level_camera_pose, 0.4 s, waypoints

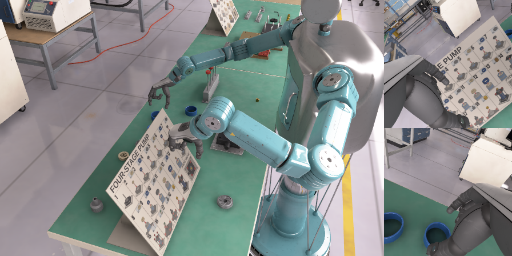R -152 901 1331, -13 92 -36, -93 1 36, 44, tips 15 6 125, 15 87 126, 6 44 74. L -17 675 752, 5 99 13, 92 1 -38, 45, tips 16 -6 124, 15 -88 126, 6 -43 74. Base. Camera 1783, 0 62 79, 100 0 0
R462725583487592464407501536044t500500500i500500500m500500500 L496669438505599513592501462045t500500500i500500500m500500500 B500500500

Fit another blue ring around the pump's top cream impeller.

R460726584484593466409500541044m500500499 Lt500501500
